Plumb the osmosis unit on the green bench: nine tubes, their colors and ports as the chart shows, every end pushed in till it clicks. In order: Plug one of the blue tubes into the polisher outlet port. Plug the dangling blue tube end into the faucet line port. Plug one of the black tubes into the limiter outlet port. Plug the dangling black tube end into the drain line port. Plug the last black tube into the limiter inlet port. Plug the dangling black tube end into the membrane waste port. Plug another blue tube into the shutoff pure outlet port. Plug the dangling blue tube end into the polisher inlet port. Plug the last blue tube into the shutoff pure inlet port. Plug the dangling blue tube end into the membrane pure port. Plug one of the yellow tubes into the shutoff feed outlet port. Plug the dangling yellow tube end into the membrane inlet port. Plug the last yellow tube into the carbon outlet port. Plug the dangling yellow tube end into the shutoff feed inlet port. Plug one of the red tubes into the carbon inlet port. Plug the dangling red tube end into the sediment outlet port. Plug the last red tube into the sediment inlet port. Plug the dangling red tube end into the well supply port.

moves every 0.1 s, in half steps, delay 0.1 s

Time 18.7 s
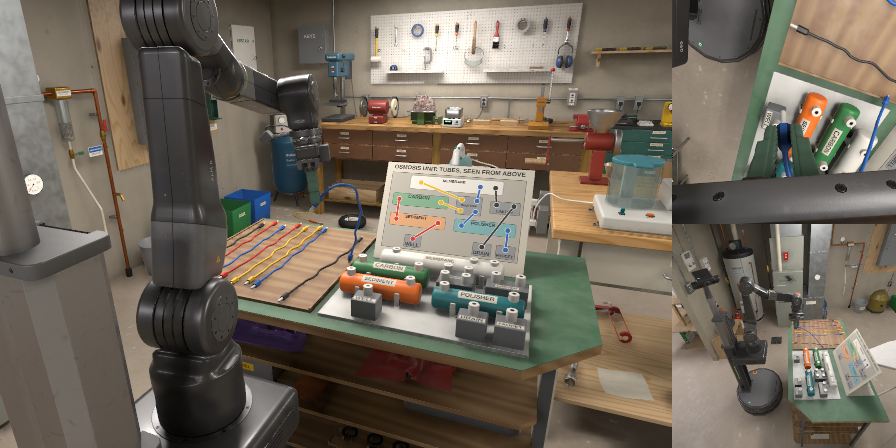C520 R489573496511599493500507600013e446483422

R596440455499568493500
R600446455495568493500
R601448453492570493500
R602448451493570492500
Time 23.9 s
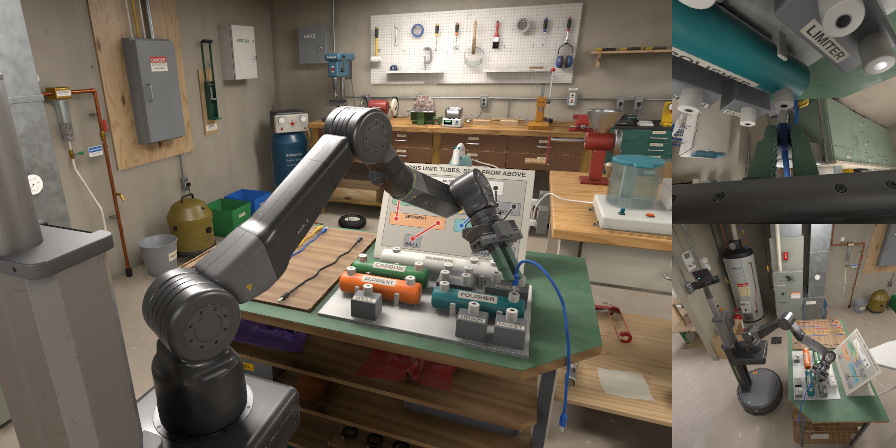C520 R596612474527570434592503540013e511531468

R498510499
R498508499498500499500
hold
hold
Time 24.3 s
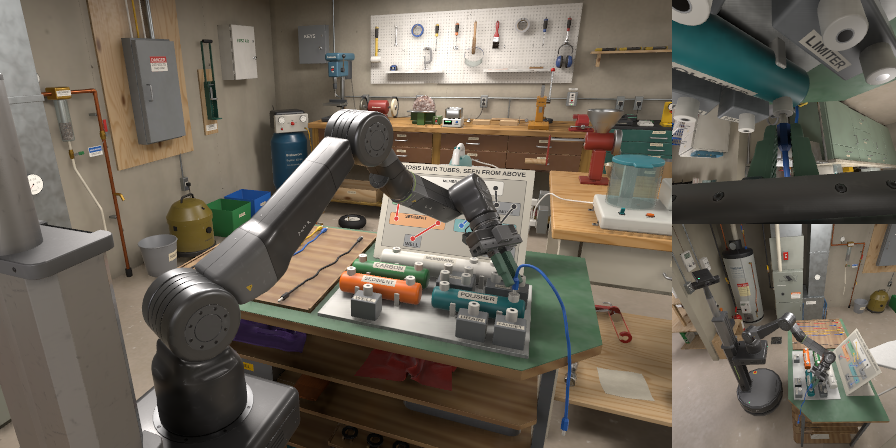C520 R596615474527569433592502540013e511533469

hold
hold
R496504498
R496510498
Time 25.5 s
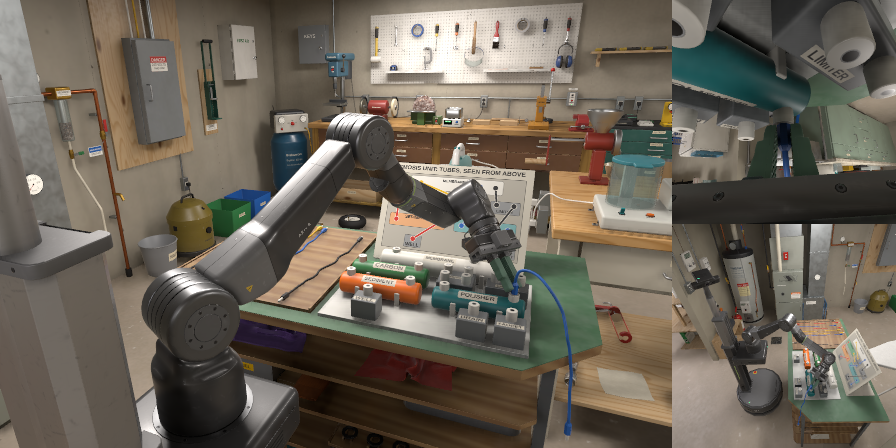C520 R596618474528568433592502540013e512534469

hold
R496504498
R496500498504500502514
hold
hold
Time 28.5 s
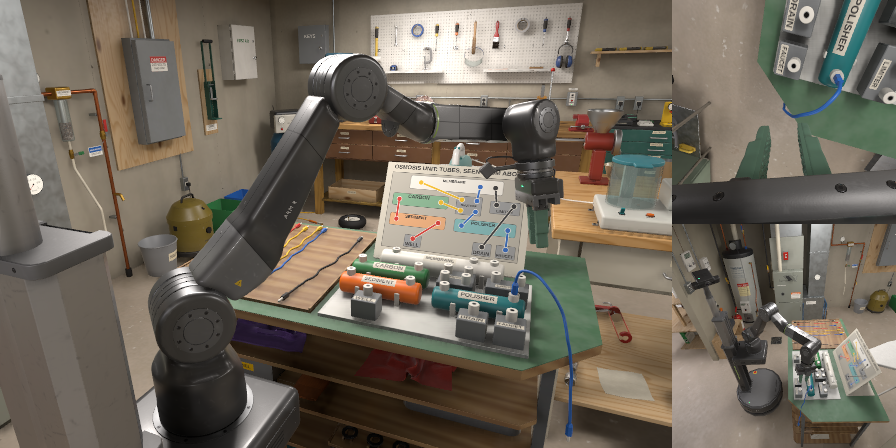C520 R598585455509598484502516599027e506508439

R507500447521436512500
R508502445522436510500
R508518448522438505500
R507540449523438504500
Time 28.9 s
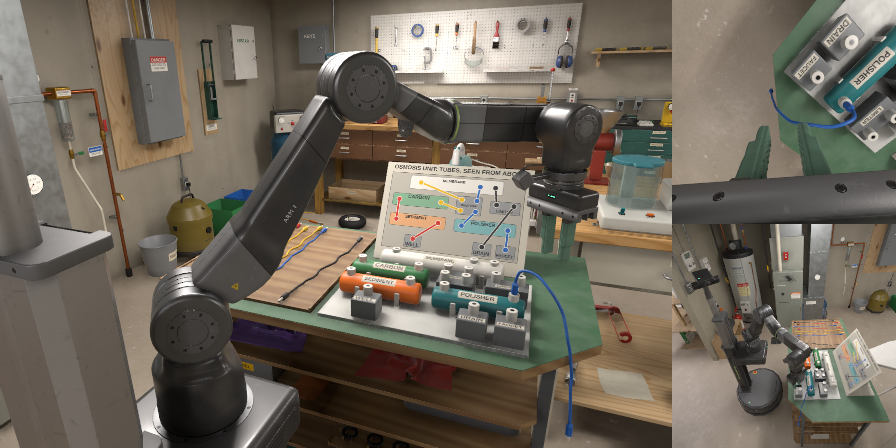C520 R601585443502600503455498589027e509508429

R507564449522440501500
R509582450523442499500
R508592452525442496500
R507598449525444491500
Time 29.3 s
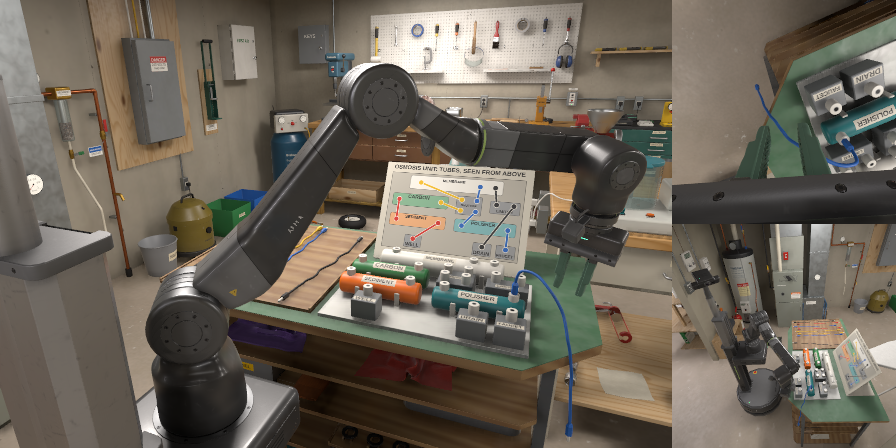C520 R603596433496598518423485563027e517513421

R507600449526444489500
R508600452527444488500
R508600452528446486500
R508596452529448484500
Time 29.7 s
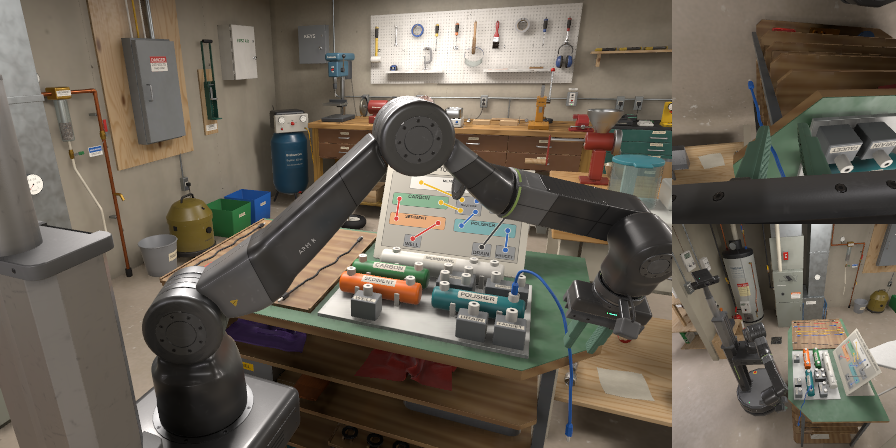C520 R605619422490593535404482521027e529525411

R506586455526454482500
R505574462523462483500
R503552474516474488500
R500532484511484492500
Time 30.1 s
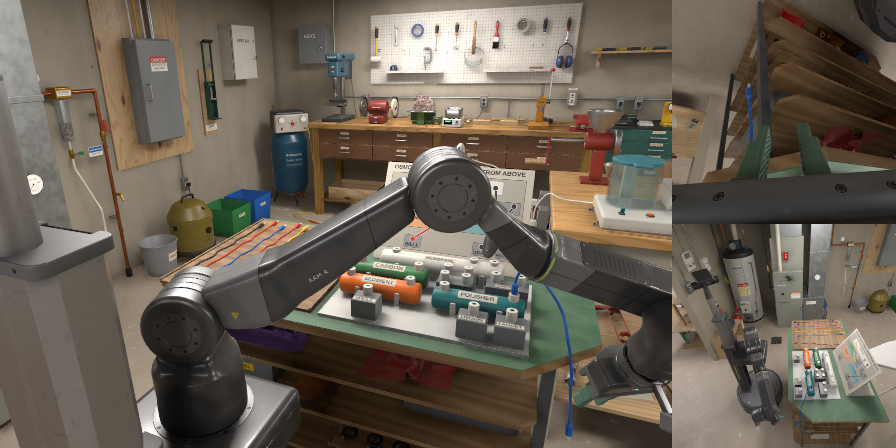C520 R607641411484585551403495478027e539542401

R498512495
R499502497
R500498500498500499500
hold
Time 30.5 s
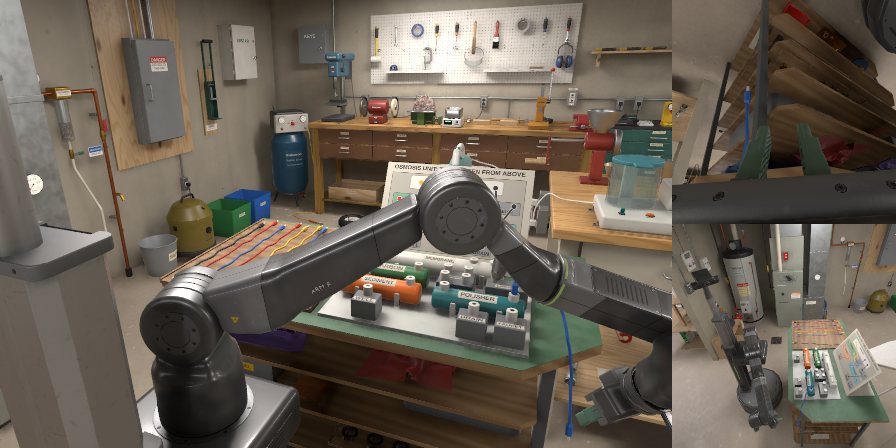C520 R608646409483583554404500471027e541546399

hold
R500504504
R503510511502500501500
R510520519504498500500
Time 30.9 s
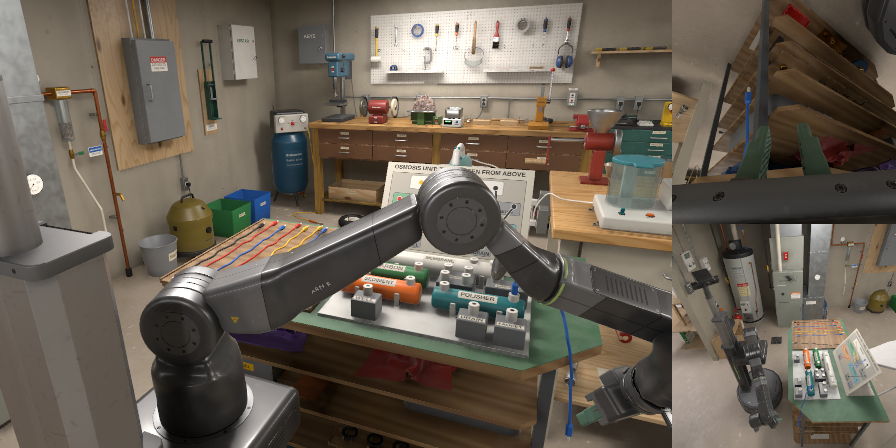C520 R608646409484583553404500470027e541547399

R515532527507498499500
R521542537507498499500
R525548541509498500500
R525550541509498500500
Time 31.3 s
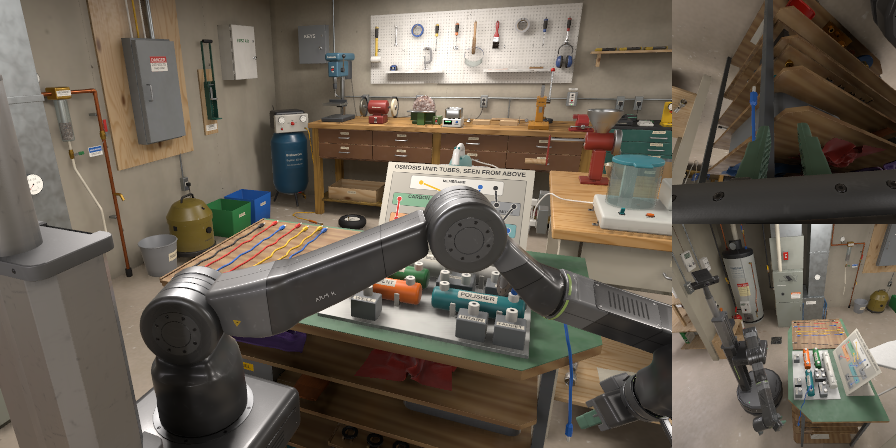C520 R612653415482580557405501469027e545555401

R525548541509498500500
R520542538507498499500
R518534530507500499500
R512522520505500498500
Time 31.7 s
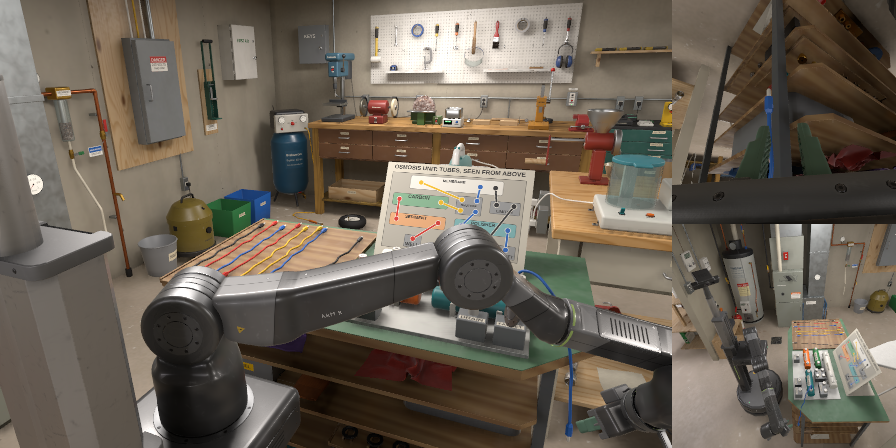C520 R617664424481577561406502467027e549571404

R505514512
R502506505
hold
hold
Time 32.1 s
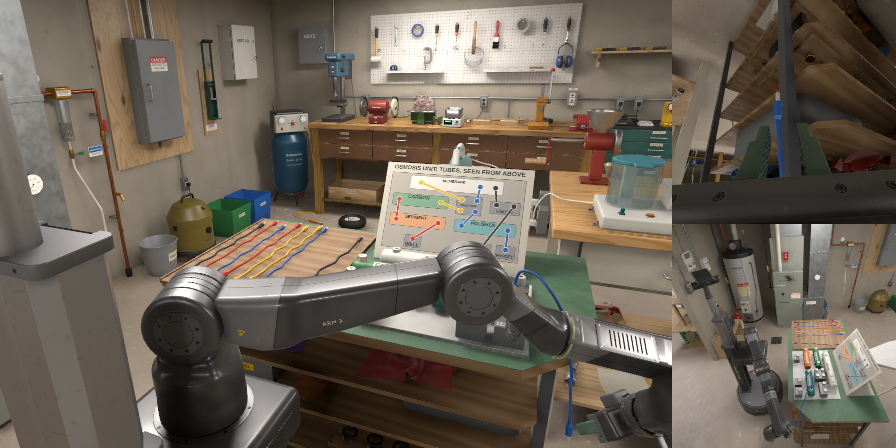C520 R620668427481575563406503467027e550577405

hold
R497506510497502501500
R496518523493504501500
R493532537489508499500
R492540544487510499500
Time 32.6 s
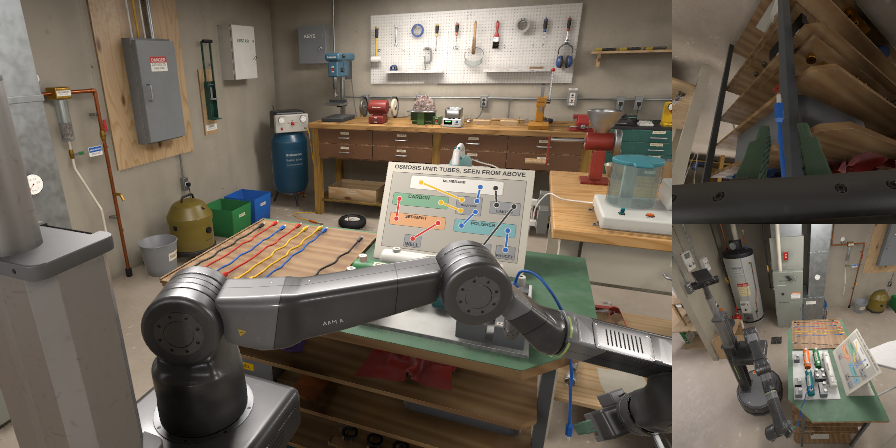C520 R619669429481576562405503468027e550577407

R489540540491506500500
R490536531496502500500
R494524519
R496514511
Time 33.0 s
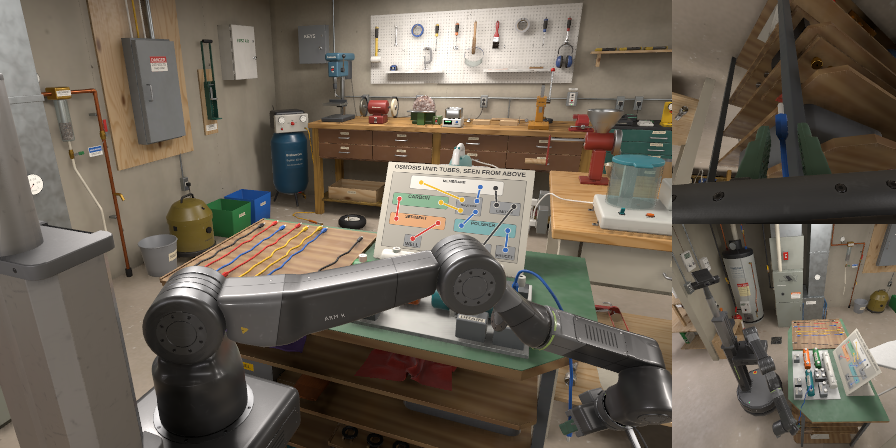C520 R618679438484581557404500473027e550578414

hold
R497500501
hold
hold
R500500500
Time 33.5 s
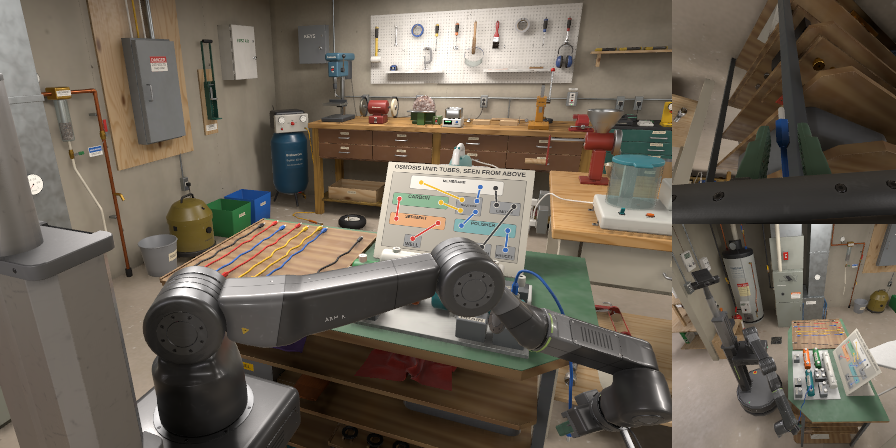C520 R618681440484581557404500473027e550579415

R499500502500502500473
hold
hold
R498498499
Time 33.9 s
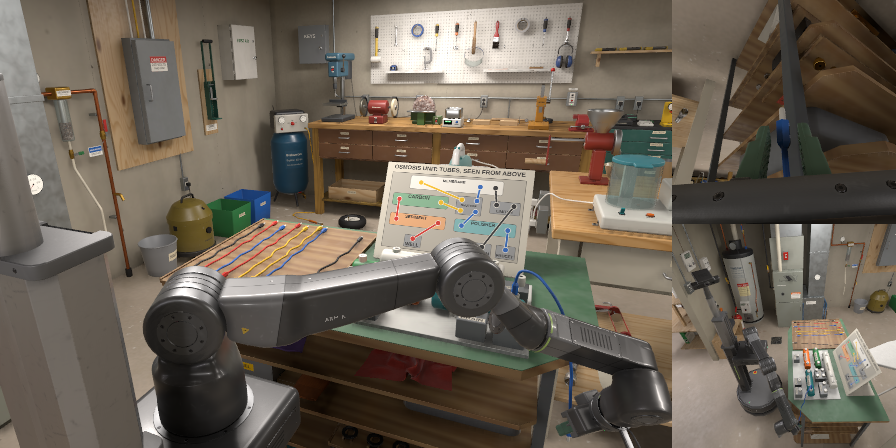C520 R618682440485581557404500474027e550580415

hold
hold
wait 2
R498490499
R498478499
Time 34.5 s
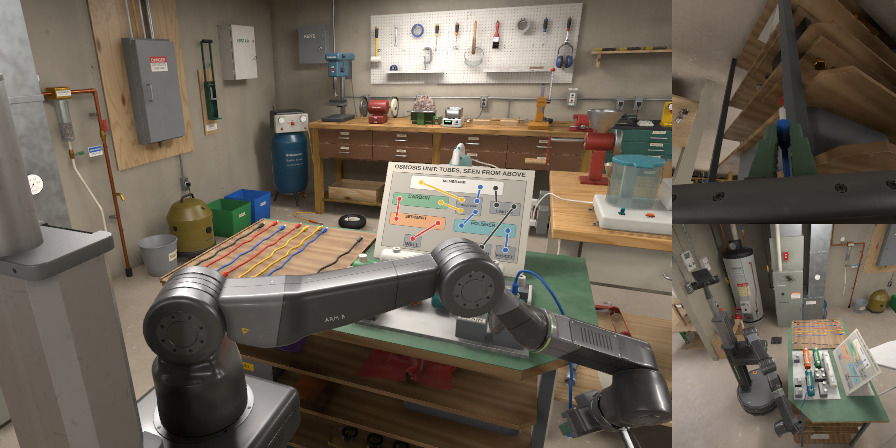C520 R618682440485581557404500474011e550580415

R498460499
R499442497
R497430496
R497424496
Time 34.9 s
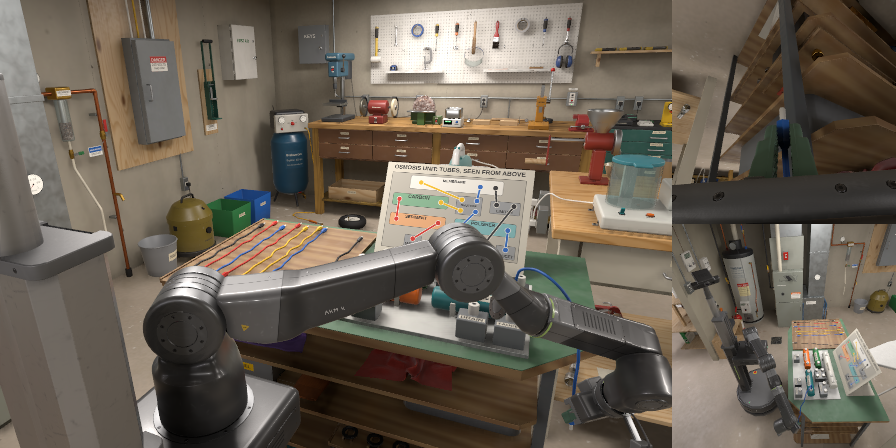C520 R618674440485581557403500474011e549573415

R499422497
R499422497
R497422496
R497422496
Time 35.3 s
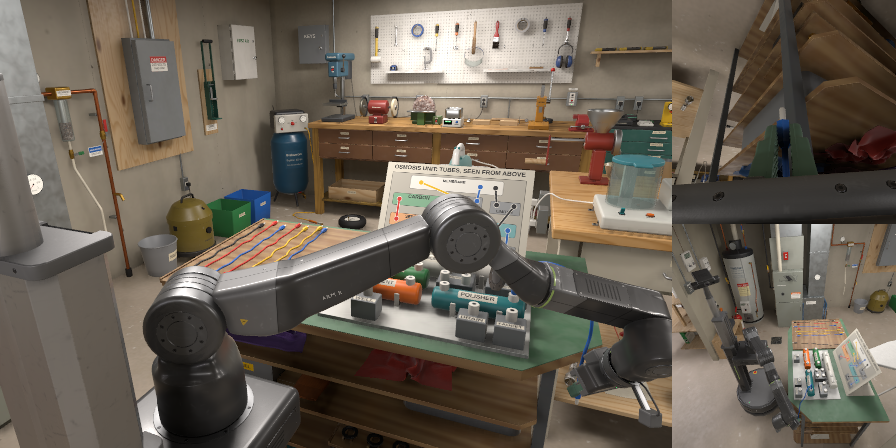C520 R618655439485581557403501474011e546561414

R497422496
R499422497
R499422497
R496420498
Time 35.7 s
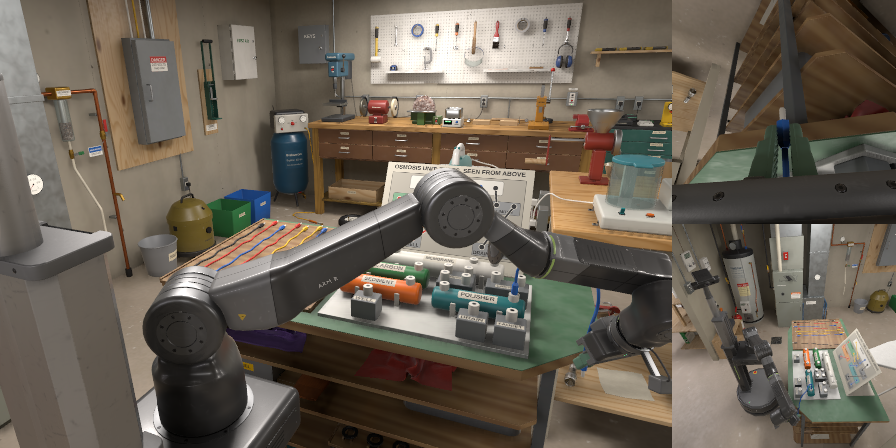C520 R618638438485581557403501474011e543550414

R486416504
R474412513502502501500
R460406523503504499500
R449402531504506500500
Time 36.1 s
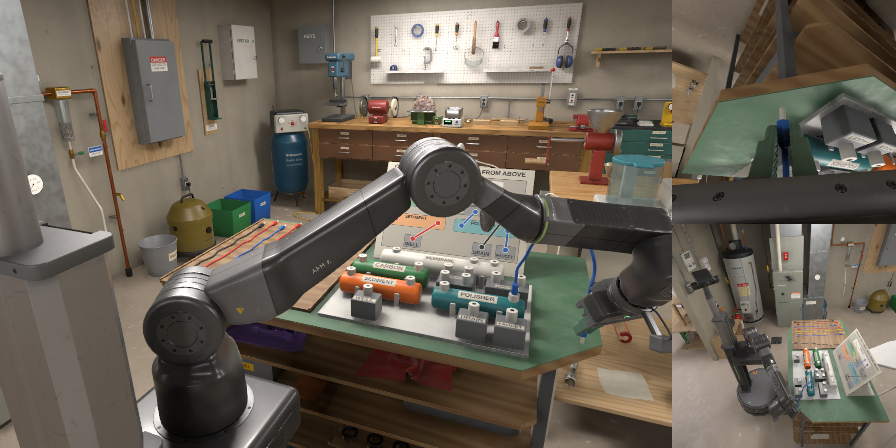C520 R615619440486580558403501475011e537538414

R438410539506508501500
R428426543505508503500
R424454547505508503500
R424484547508510502500
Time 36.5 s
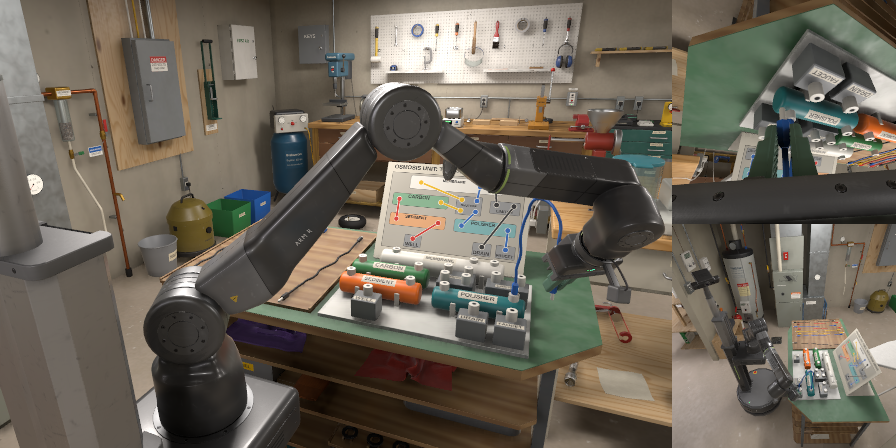C520 R603603448489578561402501481011e523519416

R438512539506508501500
R454530525504504502500
R476538514502502501500
R491536504
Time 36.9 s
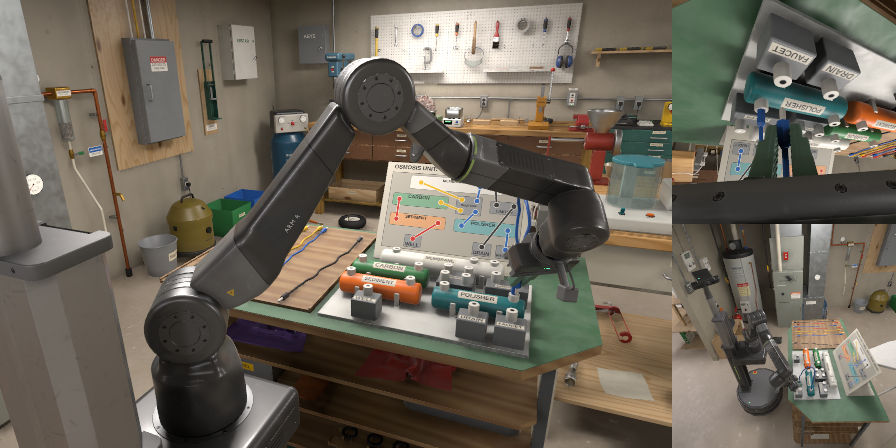C520 R589605457491575565401500487011e514510419

R496526500
R497516501
R497506501
hold
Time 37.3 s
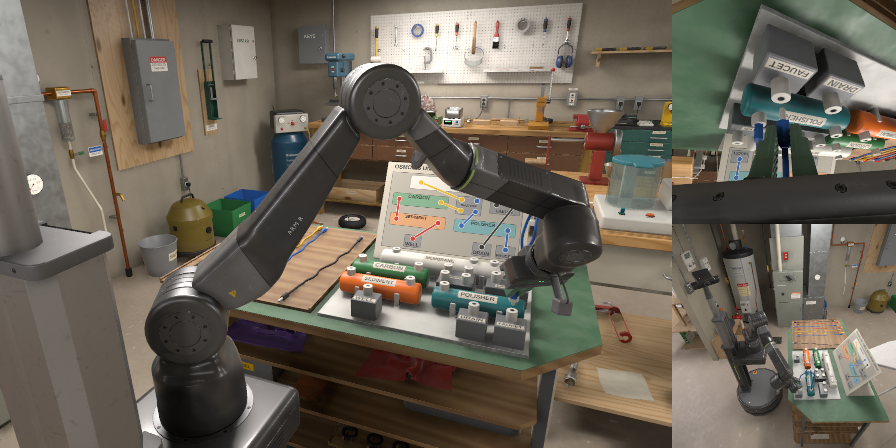C520 R588611457491575565401500487011e516512419

R498498499
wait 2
R498504499
R498510499
R498512499
R497512501
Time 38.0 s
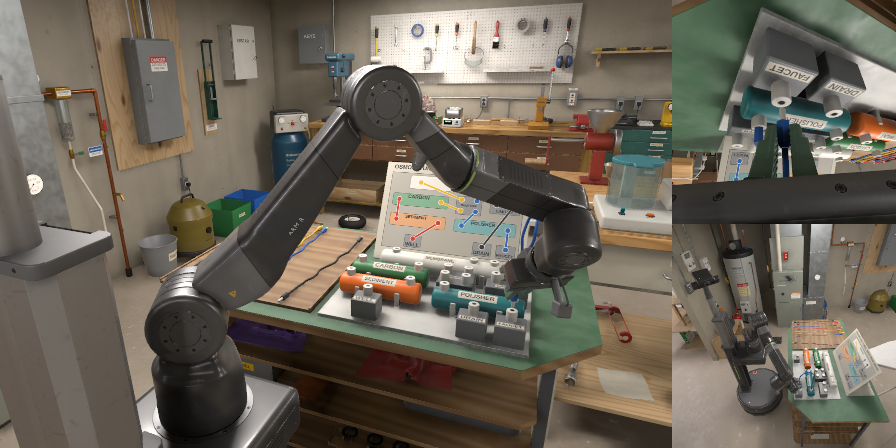C520 R588612457491575565401500487011e517513419

R497510501
R498508499
R498504499
hold
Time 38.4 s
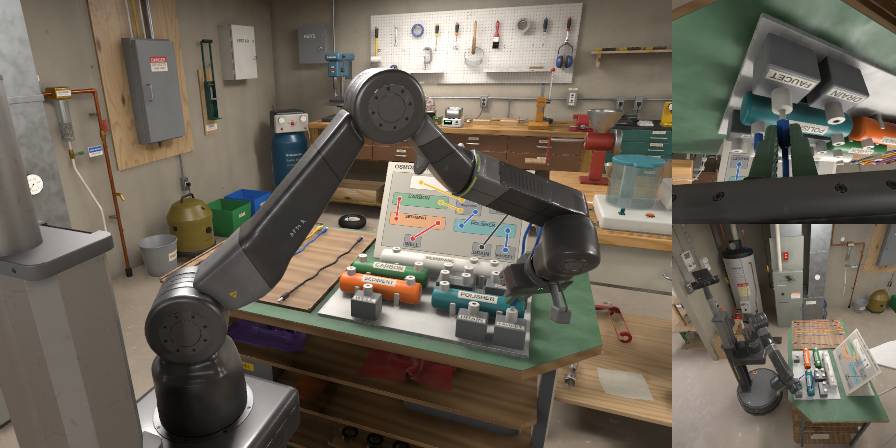C520 R588615457492575565401500487011e518514420

hold
R498506499
R498510499
R498514499
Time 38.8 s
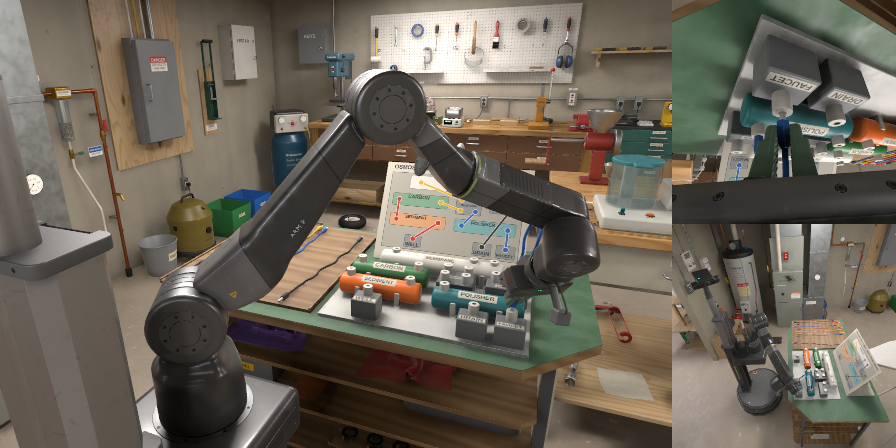C520 R588615457491575565401500487011e518514420

R498514499
R498516499
R498518499
hold
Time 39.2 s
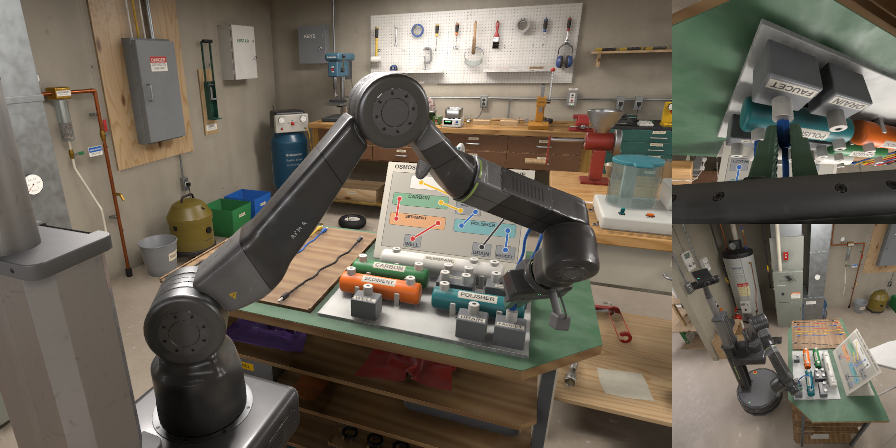C520 R588618457492575566401500487011e519515420

R498510499
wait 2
R498504499
R498500499497502501516
hold
R496500498498500499500
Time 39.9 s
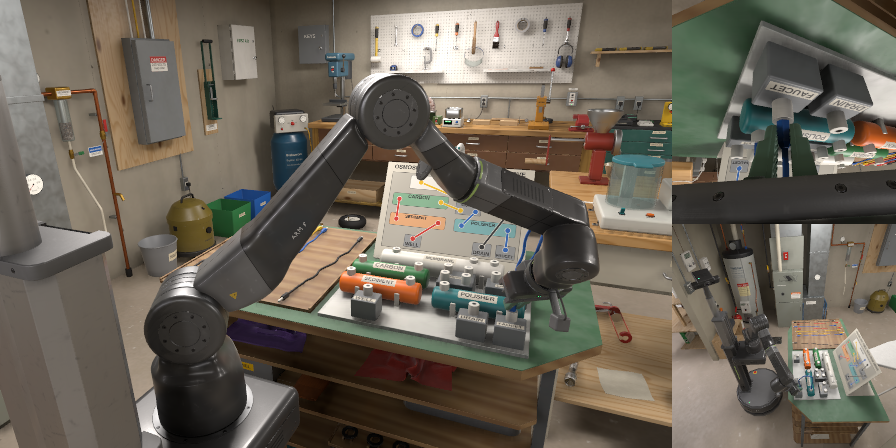C520 R589618457491575566401500487011e519515420

hold
hold
hold
R497496501
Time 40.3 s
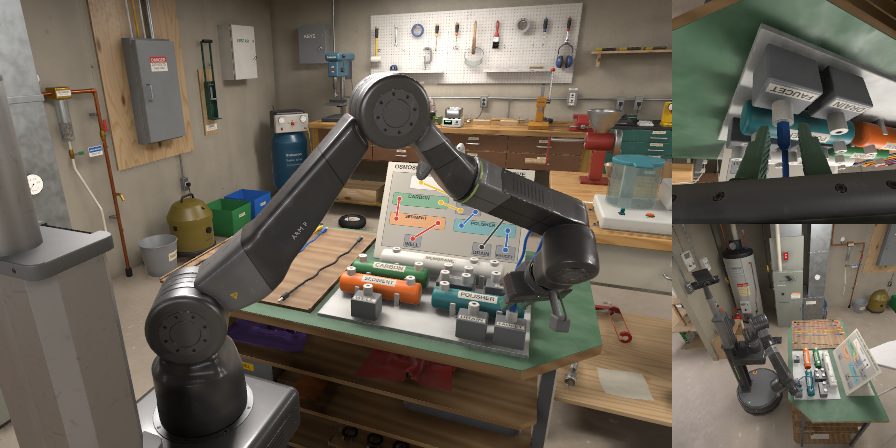C520 R589618457492575565401500487027e519515420

hold
hold
hold
R498492495
R500484488
